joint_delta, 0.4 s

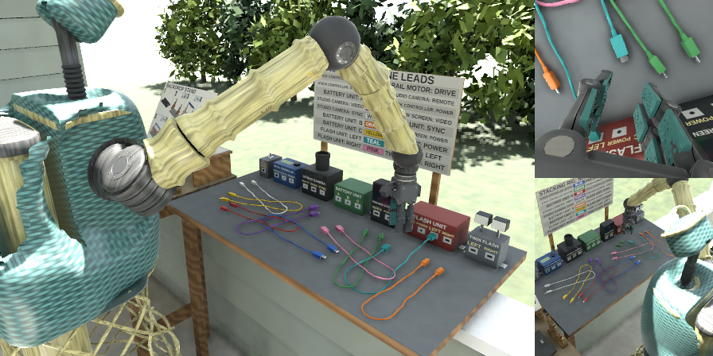R joints 130 26 -1 89 -25 -41 36, 791 -481 80, 0 -1 -100, 61 79 -1, 40. Torso joints 658. Base. Camera -338 -1051 739, 64 67 -38, 71 -70 -2

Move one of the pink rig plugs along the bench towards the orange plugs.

R518382448585653573819500 B500500500
